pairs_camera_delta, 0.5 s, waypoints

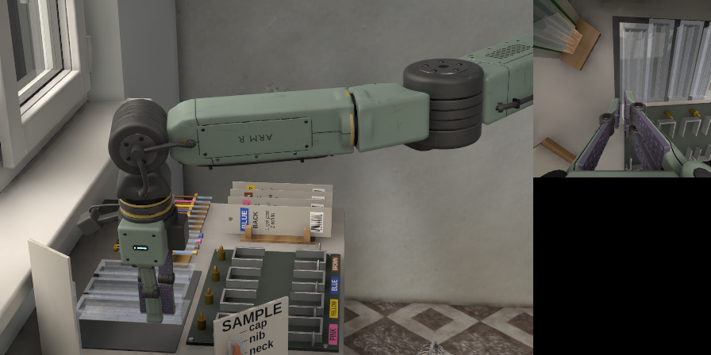R -143 166 1075, 1 87 49, 10 -49 86, 5. Base. Camera 633, 0 -92 -39

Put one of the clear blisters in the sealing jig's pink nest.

position x=+136 y=-4 z=+6 rotation rx=+3.5 ry=-0.3 rz=+0.4 grip=-3 | base forward=+0 left=+0 turn_left=+0.0
